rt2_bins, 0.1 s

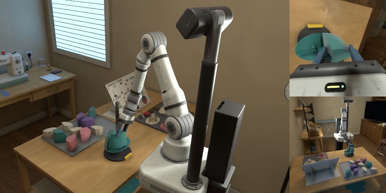R 422 -23 169, 11 48 -87, -10 88 47, 64. Base. Camera -305 964 977, 46 -78 -42, -86 -52 4

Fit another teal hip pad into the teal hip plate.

0 128 128 128 128 128 128 122 128 128 128
